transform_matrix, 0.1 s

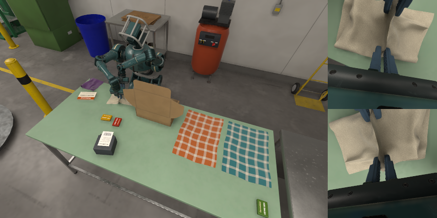R 484 33 878, -19 -6 -98, -27 96 0, 12. L 396 10 879, 35 11 -93, 27 -96 -1, 8. Base. Camera 1314 737 1857, -64 -23 -74, -36 93 2
right matrix: -0.944 -0.269 -0.193 0.484 -0.262 0.963 -0.057 0.033 0.202 -0.003 -0.979 0.878; gripper: 0.012
left matrix: 0.895 0.270 0.355 0.396 0.248 -0.963 0.107 0.010 0.371 -0.008 -0.929 0.879; gripper: 0.008
base: 0.000 0.000 0.000

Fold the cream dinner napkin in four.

right matrix: -0.942 -0.269 -0.203 0.484 -0.265 0.963 -0.049 0.034 0.208 0.008 -0.978 0.923; gripper: 0.008
left matrix: 0.895 0.271 0.355 0.396 0.248 -0.963 0.108 0.010 0.371 -0.008 -0.929 0.923; gripper: 0.007
